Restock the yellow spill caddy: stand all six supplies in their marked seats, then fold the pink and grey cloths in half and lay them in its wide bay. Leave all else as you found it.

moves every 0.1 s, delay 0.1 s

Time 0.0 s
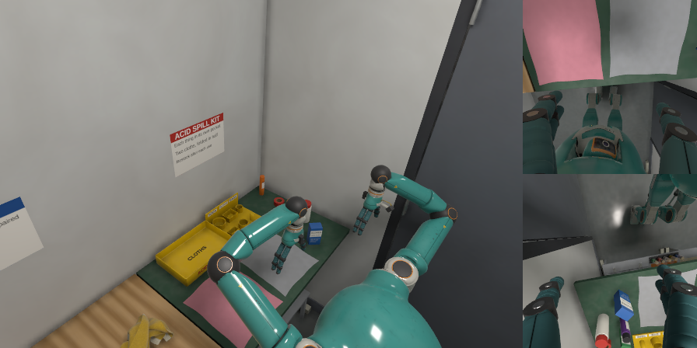C532 R615713501500600499428499431126t500425646i512574647m488574647e680690487 L534716453500600501572499570126t500575645i512426647m488426647e479676405

hold
R500497500 L500497500
R501490500e500493501 L501490500e500499503
R501482499501500501500e501484500 L501481499501500501500e501494505
R500476499e501478499 L501475499e503486503
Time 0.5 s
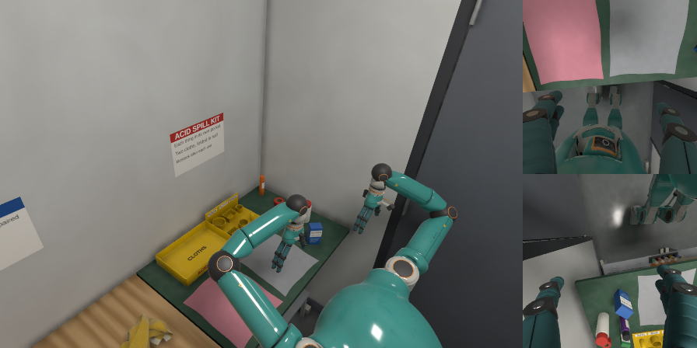C532 R615710501499600500428499431126t500425646i512574647m488574647e680689487 L534712453500600501572499570126t500575645i512426647m488426647e479676406

R500473499e500474498 L500472499e504483501
R500474500e500475499 L500474500e504483500
R500477500e500477499 L500478500e504482499
R500480500e501480499 L500481500e503483498
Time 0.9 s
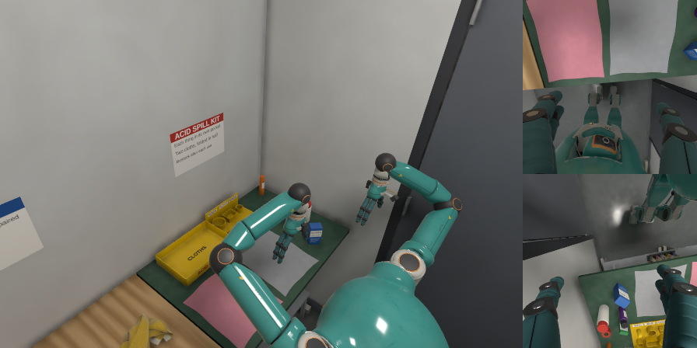C532 R615698501499600500428499431126t500425646i512574647m488574647e680678487 L534701453499600502572499570126t500575645i512426647m488426647e480669406

R500482500e500481500 L500482500e503484498
R499486501e500485502 L499487501e503487497
R499494502499500499500e501489501 L499496501499500499500e501494498
R499501501 L499502501
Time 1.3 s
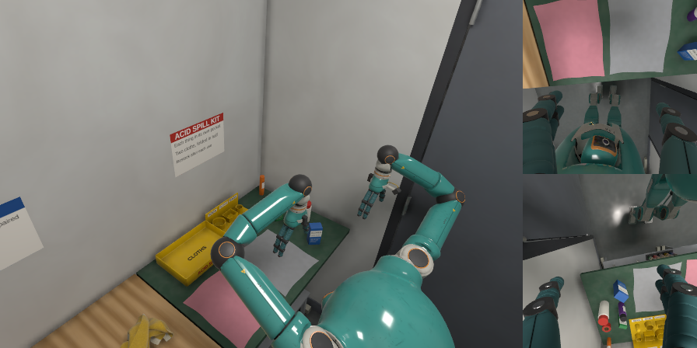C532 R615691501499600500428499431126t500425646i512574647m488574647e680670487 L534694453500600502572499570126t500575645i512426647m488426647e482662405

hold
L500499500
R500498500
hold
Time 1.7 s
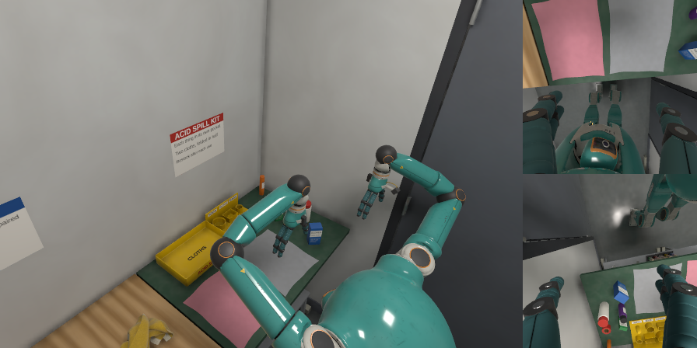C532 R615692501500600499428500431126t500425646i512574647m488574647e680669487 L534695453500600501572499570126t500575645i512426647m488426647e482662405

B505500502
B517500508
B531501514
L496502504 B544502520
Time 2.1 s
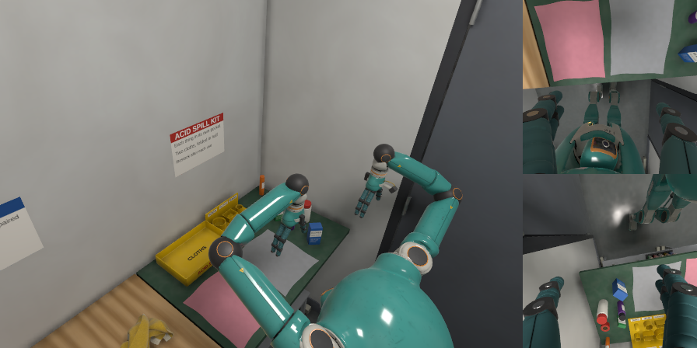C532 R611692504499600500429500430126t500425646i512574647m488574647e677669490 L531694455500600501571499571126t500575645i512426647m488426647e479662406

B554502524
B559503527
B559503527
B555502525
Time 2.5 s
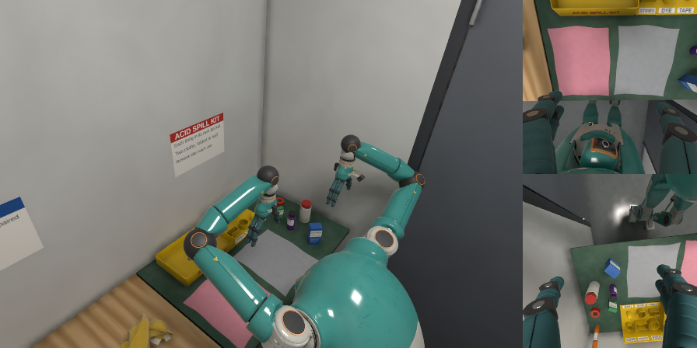C532 R583692522500600499434500424126t500425646i512574647m488574647e653669510 L507695467500600501565499576126t500575645i512426647m488426647e462662413

B547502521
B535501516
B521501510
hold
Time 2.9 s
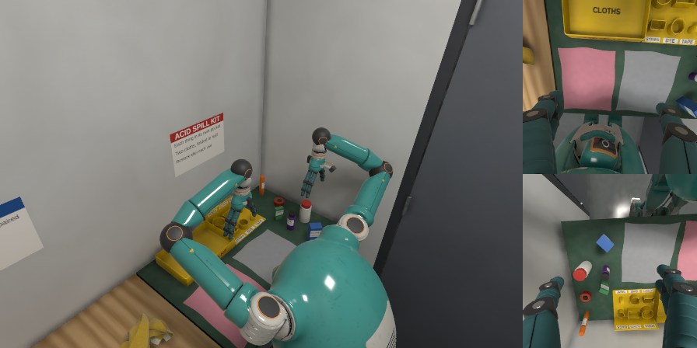C532 R560692534501600499439500421126t500425646i512574647m488574647e629669528 L487695475501600501561499580126t500575645i512426647m488426647e445662419

hold
hold
hold
hold
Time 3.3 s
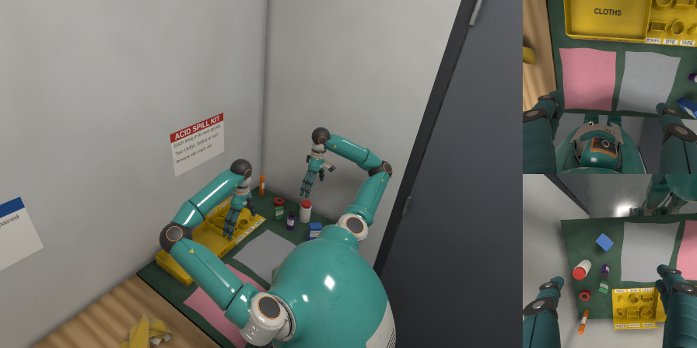C532 R561692533500600500439500421126t500425646i512574647m488574647e627669529 L488694474500600501560499580126t500575645i512426647m488426647e443662419

hold
hold
hold
hold
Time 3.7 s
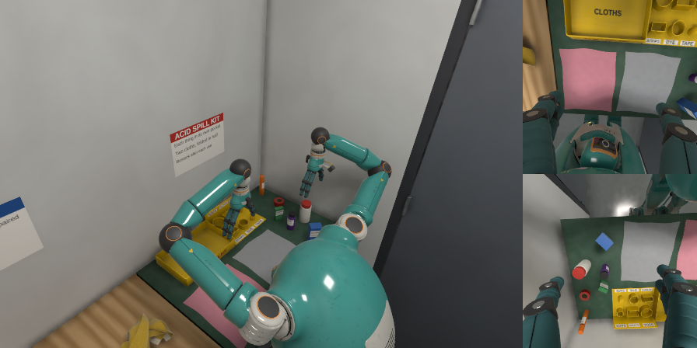C532 R561692534500600499439500421126t500425646i512574647m488574647e627669529 L488694474500600501560499580126t500575645i512426647m488426647e443662419

hold
hold
R500500500
R499501500
R498502500
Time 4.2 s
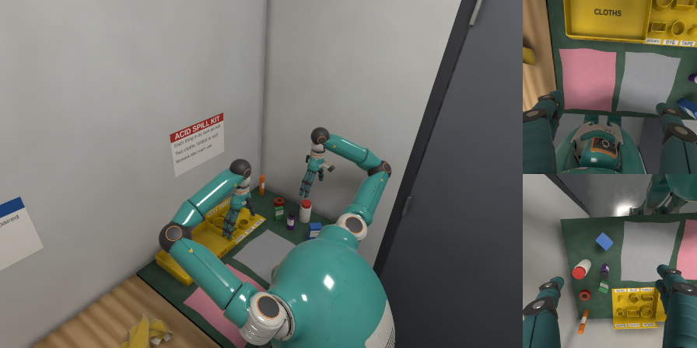C532 R560692534500600499439500421126t500425646i512574647m488574647e627669529 L488694474500600501560499580126t500575645i512426647m488426647e443662419

R498503501499499500500
R498503501499498500500
R497504501499498500500e498504503
R496505501499498500500e497505504
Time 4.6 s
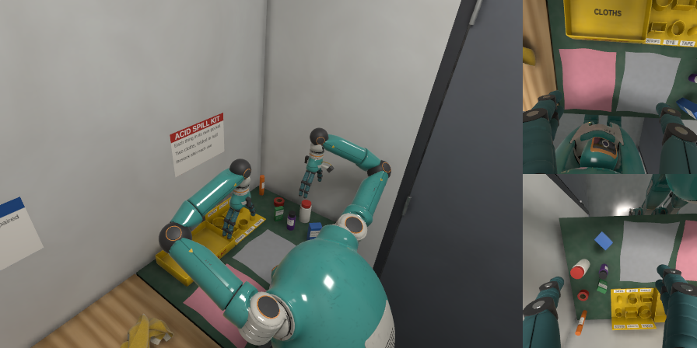C532 R559693534500600498441499420126t500425646i512574647m488574647e626669530 L488694474500600501560499580126t500575645i512426647m488426647e443662419

R495506502499498501500e497504503
R494507502499498501500e497504503
R493507501499498500500e495503504
R493507501499497500500e495503504
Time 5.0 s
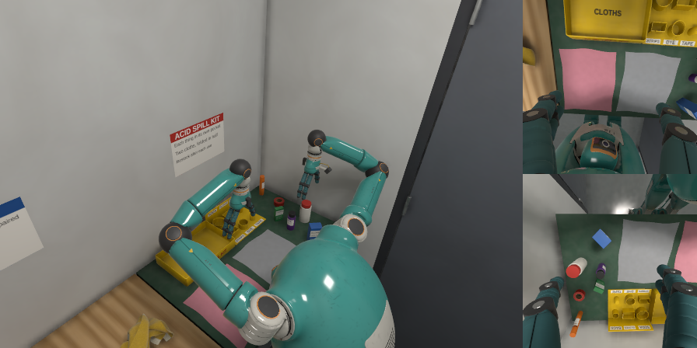C532 R557696535499600497443497418126t500425646i512574647m488574647e625671531 L488695474500600501560499580126t500575645i512426647m488426647e443662419

R492508502499497500500e495503504
R492508503499497500500e495503504
R491508503499496500500e495502504
R491509502499496501500e494503504
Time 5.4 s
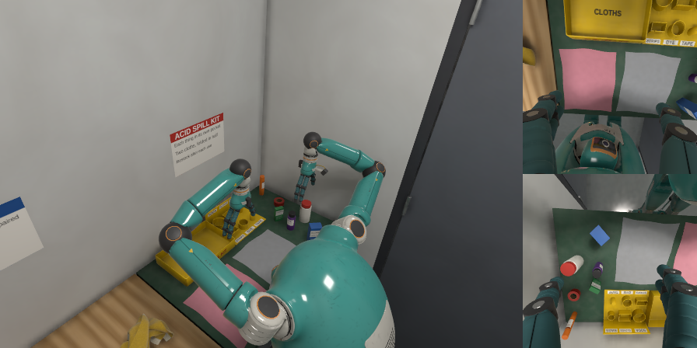C532 R554700536500600495447496415126t500425646i512574647m488574647e623672533 L488694474500600501560499580126t500575645i512426647m488426647e443662419

R491509502499496500500e493503505
R491509503500497500500e493501504
R490508503500497500500e494500504
R491509503500496500500e493501504
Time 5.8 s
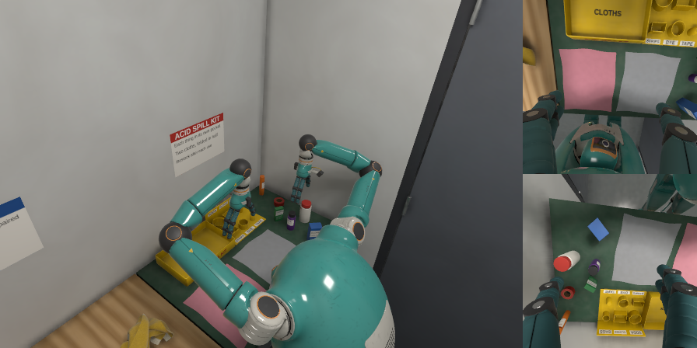C532 R550703537500600495451495413126t500425646i512574647m488574647e620673535 L488694474500600501560499580126t500575645i512426647m488426647e443662419

R491508504500496500500e493499503
R492508504500497499500e493498503
R492507504501497499500e494498503
R492507505501497500500e495498502
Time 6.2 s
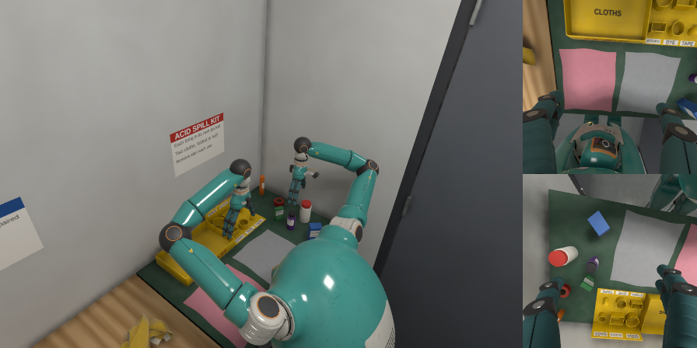C532 R546707539502600495456496410126t500425646i512574647m488574647e617672536 L488694474500600501560499580126t500575645i512426647m488426647e443662419

R493507506501497500500e495498502
R494506506e495497501
R494505506501498500500e496496501
R496506507501498499500e496496501
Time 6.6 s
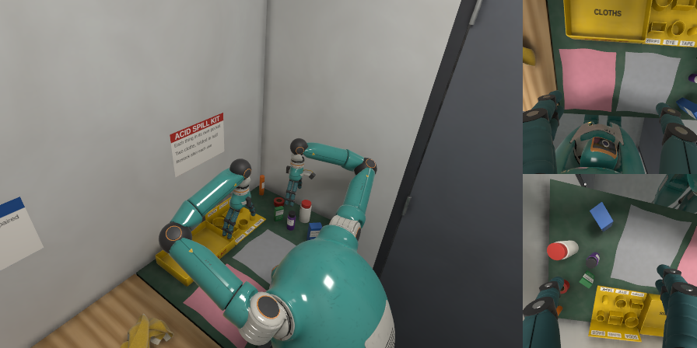C532 R543710541502600496459498409126t500425646i512574647m488574647e615671537 L488695474500600501560499580126t500575645i512426647m488426647e443662419

R496504507501498500500e497495500
R497505507501499500500e498496500
R498504508501499500500e499497500
R499504508501499500500
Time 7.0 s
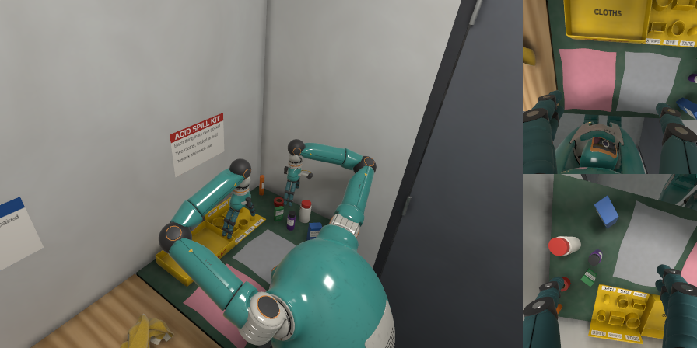C532 R542712545503600498461499408126t500425646i512574647m488574647e613669537 L488694474500600501560499580126t500575645i512426647m488426647e443662419

R499504508
R500504508501500500500e501495498
R500503507
R501503507
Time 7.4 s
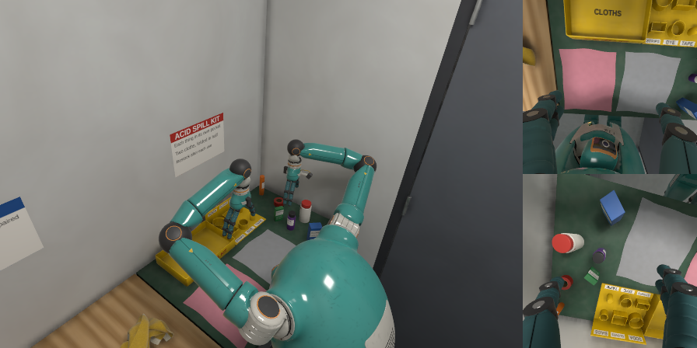C532 R542713548503600499462501408126t500425646i512574647m488574647e613668537 L488694474500600501560499580126t500575645i512426647m488426647e443662419

R502503507501499500500e503492494
R502503506501500501500e503494496
R501501505
R502502506
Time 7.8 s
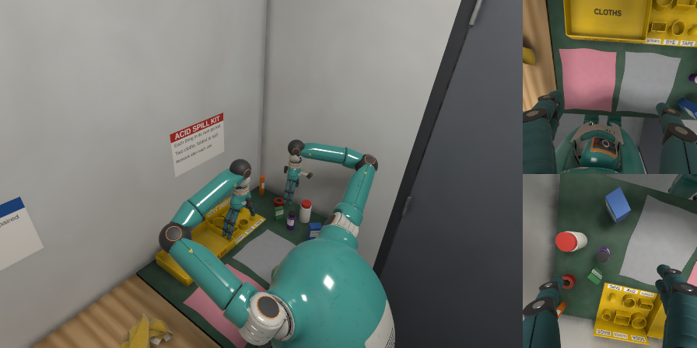C532 R543714551502600500462501408126t500425646i512574647m488574647e614666535 L488695474500600501560499580126t500575645i512426647m488426647e443662419

R503503506
R502503504500500501500e503500499
R502502503
R501502503
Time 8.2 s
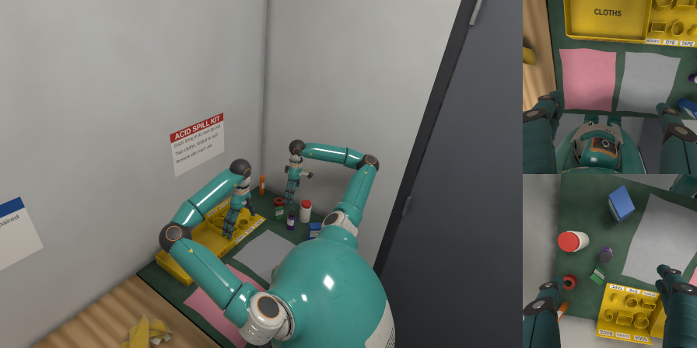C532 R544715553501600500461500408126t500425646i512574647m488574647e615666535 L488694474500600501560499580126t500575645i512426647m488426647e443662419

R502503503
R501502503
R501501502
hold
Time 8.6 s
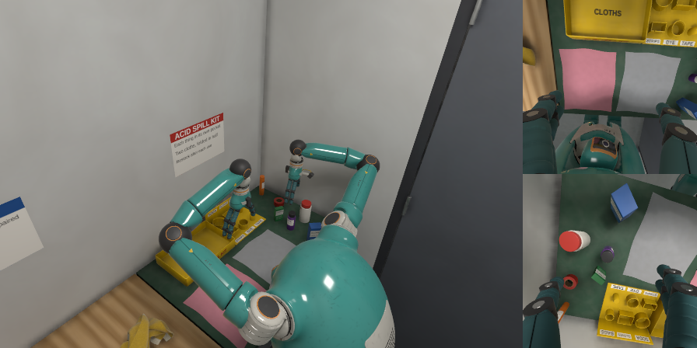C532 R545716554501600500461500408126t500425646i512574647m488574647e616666535 L487694474500600501560499580126t500575645i512426647m488426647e443662419

hold
R500500500
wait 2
R500506500t500507500i500493500m500493500 L499504497500497500500t500492500i500508500m500508500
R500513500500500501500t500512500i500488500m500488500 L498509493500494500500t500488500i500512500m500512500e495496490
R500524500t500511500i500489500m500489500 L495516488500488500500t500489500i500511500m500511500e492489479
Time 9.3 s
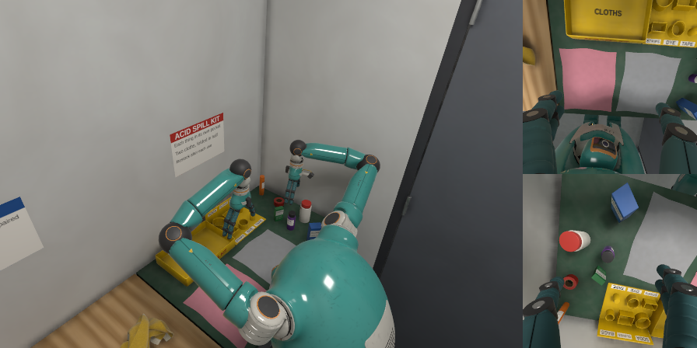C532 R545717555500600500461500408126t500427646i512572647m488572647e616666534 L487695474500600501559499581126t500573646i512428647m488428647e443662418

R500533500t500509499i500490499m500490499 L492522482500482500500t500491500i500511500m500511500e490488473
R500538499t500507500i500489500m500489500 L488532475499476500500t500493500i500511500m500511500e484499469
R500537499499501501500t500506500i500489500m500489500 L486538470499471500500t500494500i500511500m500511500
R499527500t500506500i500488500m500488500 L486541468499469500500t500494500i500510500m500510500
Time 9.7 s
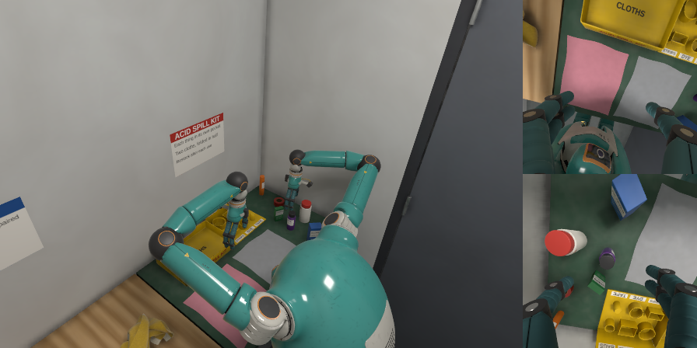C532 R545731555500600500462500408099t500441646i512556647m488556647e616666534 L484705466500600501536500593099t500559646i512444647m488444647e438659408

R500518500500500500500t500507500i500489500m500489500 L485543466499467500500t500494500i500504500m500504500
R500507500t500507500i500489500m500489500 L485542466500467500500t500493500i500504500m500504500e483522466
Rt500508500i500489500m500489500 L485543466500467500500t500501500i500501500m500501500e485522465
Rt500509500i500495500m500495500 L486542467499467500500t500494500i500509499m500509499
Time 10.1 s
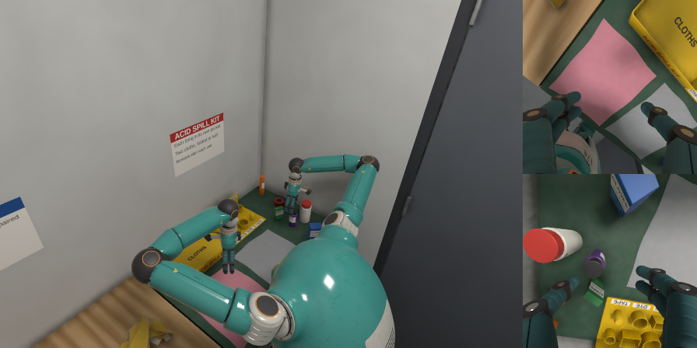C532 R545739555499600500461500408077t500448646i512543647m488543647e616667535 L477723452500600500489500599083t500552646i512452647m488452647e430667394

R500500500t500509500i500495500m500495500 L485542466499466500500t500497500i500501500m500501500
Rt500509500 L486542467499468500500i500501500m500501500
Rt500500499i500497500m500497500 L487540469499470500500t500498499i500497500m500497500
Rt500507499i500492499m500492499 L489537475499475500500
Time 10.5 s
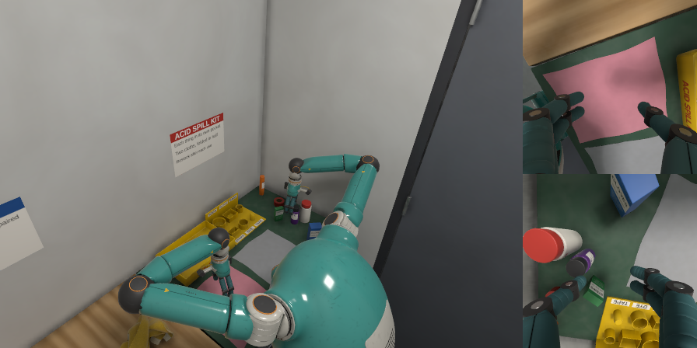C532 R545739555499600500461500408060t500459646i512536647m488536647e616667535 L471742438500600500443500582076t500549646i512456647m488456647e426675378

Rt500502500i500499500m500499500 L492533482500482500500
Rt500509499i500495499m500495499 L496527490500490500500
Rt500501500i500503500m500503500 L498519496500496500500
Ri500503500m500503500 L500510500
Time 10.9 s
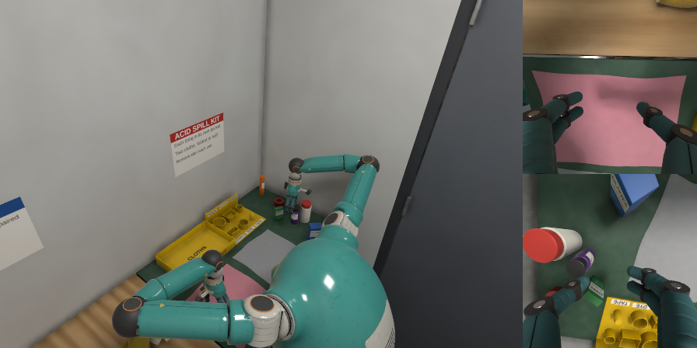C532 R545739555499600500461500408051t500464645i512532646m488532646e616667535 L467756430501600499422501563076t500547645i512454647m488454647e425683369

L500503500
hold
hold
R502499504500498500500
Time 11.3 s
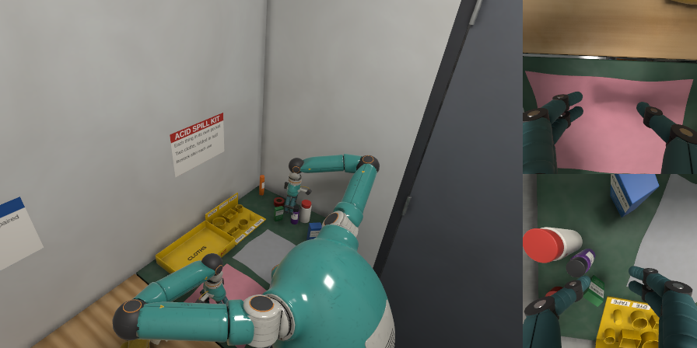C532 R545739555499600500461500408053t500464645i512534646m488534646e616667535 L467759429501600499422501562076t500547645i512454646m488454646e425685369

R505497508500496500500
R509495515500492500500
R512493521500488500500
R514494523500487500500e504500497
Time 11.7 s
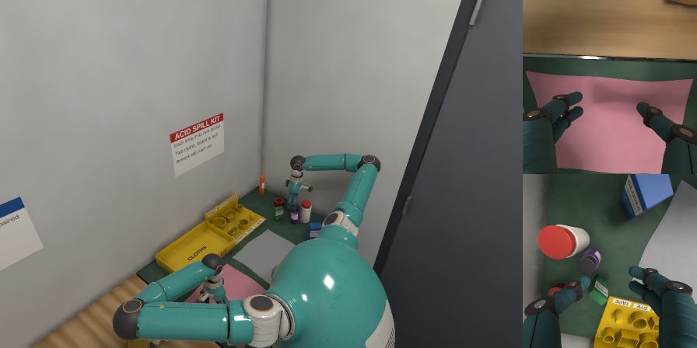C532 R548737559500600500470500405053t500464645i512534646m488534646e617666534 L467759429501600499422501562076t500547645i512454646m488454646e425685369

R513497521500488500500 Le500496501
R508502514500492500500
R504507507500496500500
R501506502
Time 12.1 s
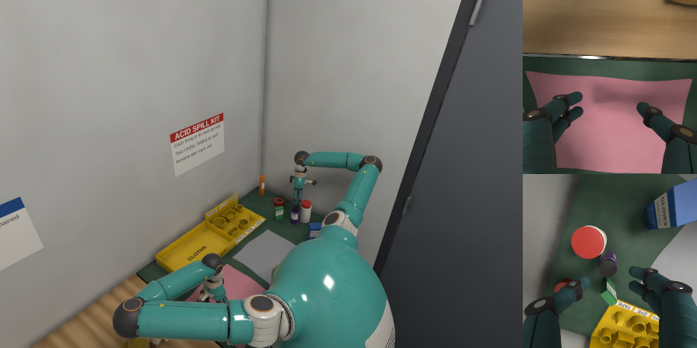C532 R553737567500600499484499401053t500464645i512534646m488534646e618666533 L467759430501600500422501562076t500547645i512454646m488454646e425683370

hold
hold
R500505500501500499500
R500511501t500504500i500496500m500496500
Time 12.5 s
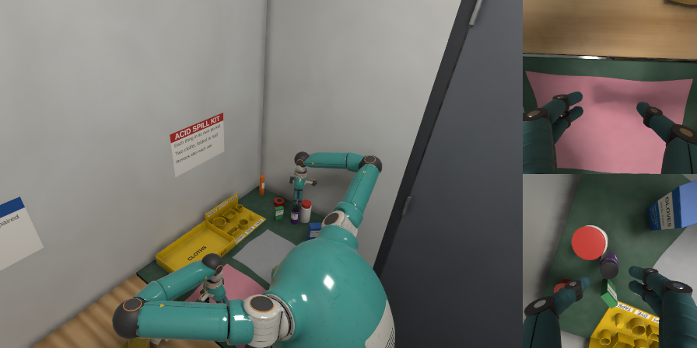C532 R553738567500600500485500401053t500464645i512534646m488534646e618666533 L467759429501600499422501562076t500547645i512454646m488454646e425684370

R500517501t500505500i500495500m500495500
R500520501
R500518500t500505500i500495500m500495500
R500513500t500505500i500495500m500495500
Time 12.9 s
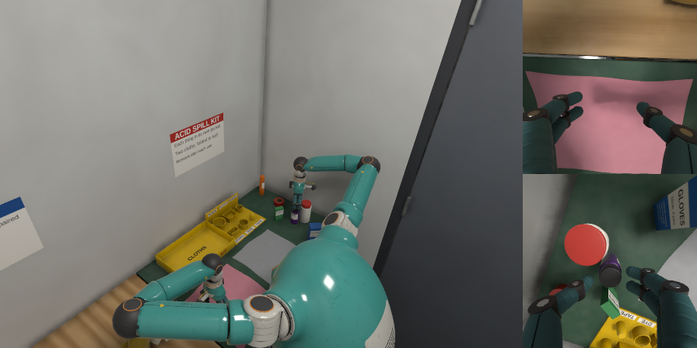C532 R553746567501600500485500401045t500468645i512530646m488530646e617668535 L467759429501600499422501562076t500547645i512454646m488454646e425684370

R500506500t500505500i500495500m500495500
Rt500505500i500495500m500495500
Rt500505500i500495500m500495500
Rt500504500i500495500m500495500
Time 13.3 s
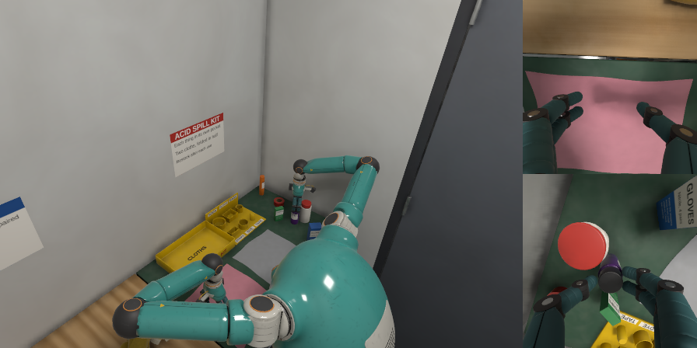C532 R553748568501600500485500401032t500475645i512524646m488524646e616668535 L467759429501600499422501562076t500547645i512454646m488454646e425684370

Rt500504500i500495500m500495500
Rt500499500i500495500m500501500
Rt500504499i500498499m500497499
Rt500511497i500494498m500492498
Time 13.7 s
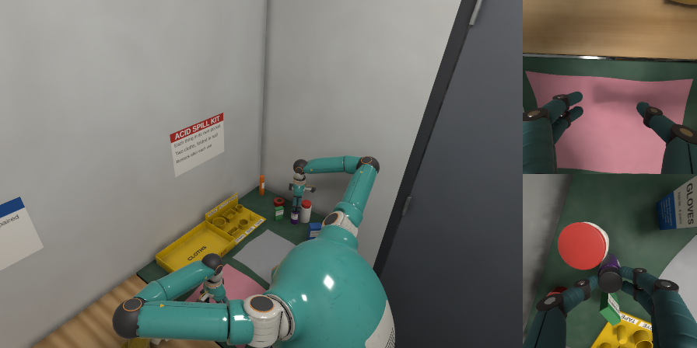C532 R553748567501600500485500401028t500476646i512520647m488522647e616668535 L467759429501600499422501562076t500547645i512454646m488454646e425684370

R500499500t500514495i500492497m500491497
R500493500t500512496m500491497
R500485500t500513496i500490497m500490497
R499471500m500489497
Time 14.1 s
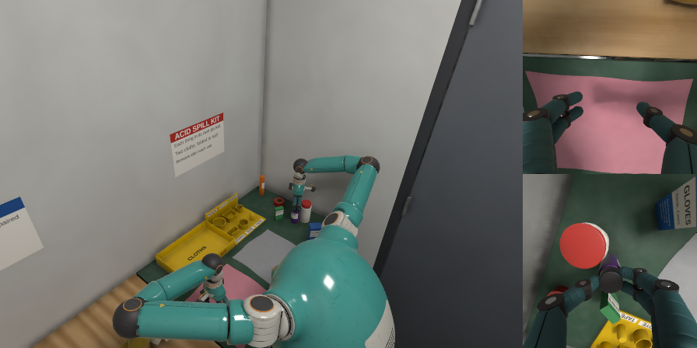C532 R553746567501600500485500401025t500478645i512520646m488521646e617668535 L467759430501600499422501562076t500547645i512454646m488454646e425684370

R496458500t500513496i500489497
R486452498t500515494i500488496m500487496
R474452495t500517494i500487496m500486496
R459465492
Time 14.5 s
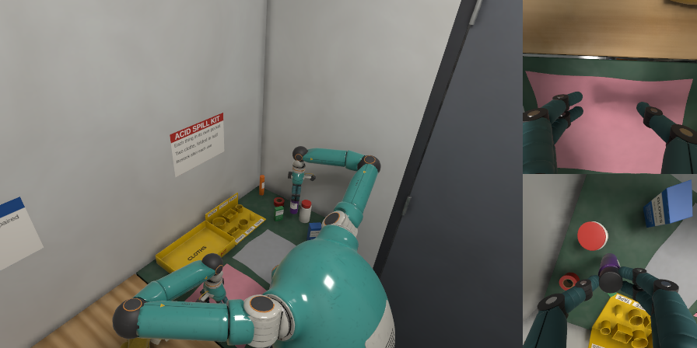C532 R549728567500600500485500401025t500478645i512520646m488521646e617667534 L467759429501600499422501562076t500547645i512454646m488454646e425683370

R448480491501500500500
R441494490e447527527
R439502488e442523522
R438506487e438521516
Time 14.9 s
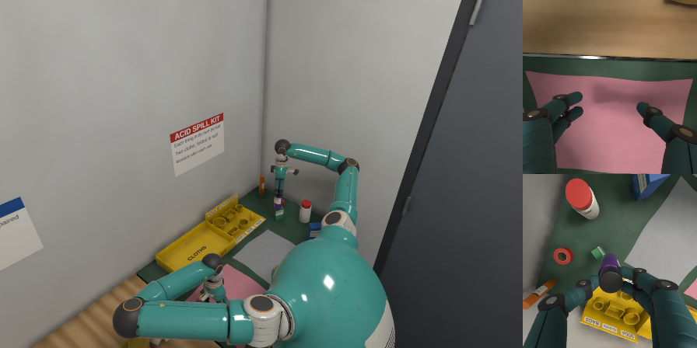C532 R526721563500600500485500401024t500479645i512520646m488521647e600677545 L467759430501600499422501562076t500547645i512454646m488454646e425684370

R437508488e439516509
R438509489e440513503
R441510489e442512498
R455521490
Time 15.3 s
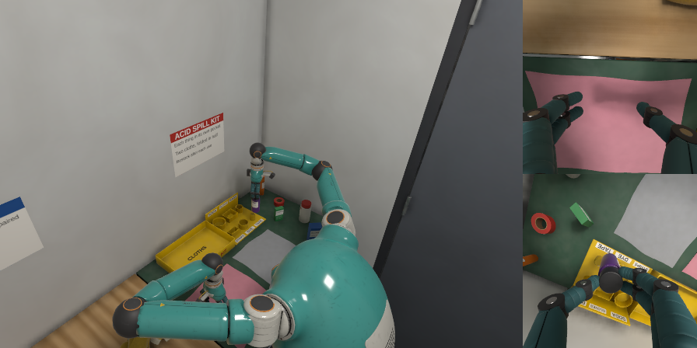C532 R499725558501600500485500401024t500479645i512520646m488521647e573684550 L467759430501600499422501562076t500547645i512454646m488454646e425683370

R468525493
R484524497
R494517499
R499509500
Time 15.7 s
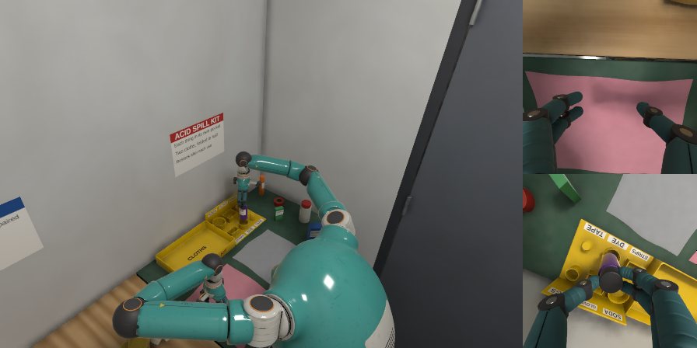C532 R487735556501600501485501401024t500479645i512520646m488521647e559690548 L467759430501600499422501562076t500547645i512454646m488454646e425683370

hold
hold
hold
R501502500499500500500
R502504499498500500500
